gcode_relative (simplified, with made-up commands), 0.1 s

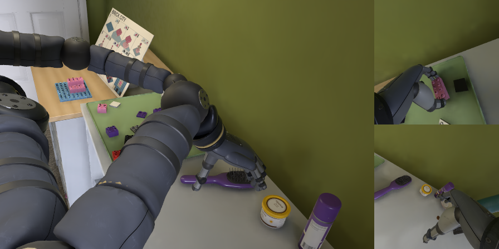R 370 -450 1050, 0 0 -100, 88 -48 0, 96, tips 15 -12 123, 21 106 124, 4 106 125, -13 107 122, -28 104 102. L 642 -135 877, 0 0 -100, -100 -4 0, 57, tips 15 -12 125, 24 -84 125, 6 -84 125, -10 -40 60, -21 -40 54. Base. Camera -37 -701 1492, 62 56 -56, 71 -70 9

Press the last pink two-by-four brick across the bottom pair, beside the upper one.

T2 G91 G1 X-0.8 Y3.7 Z10.2 A0.0 B0.0 C-0.3 S42.3
T2 M100 (ring) 0.0 -0.5 -1.2
